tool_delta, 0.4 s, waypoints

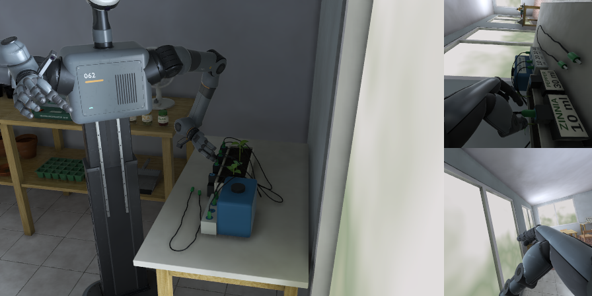R -406 361 992, 76 47 -45, -24 -44 -87, 96, tips 17 -13 122, 29 106 123, 6 107 125, -18 107 121. L -24 868 1727, 79 60 -14, -5 29 96, 13, tips 17 -26 123, 25 -67 125, 6 -44 72, -13 -40 65. Base. Camera 997, 0 43 90, 100 -1 0

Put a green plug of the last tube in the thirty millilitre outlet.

R500500500 L501498462493519499502t500501500i500499500m500499503r500499502 B500500500
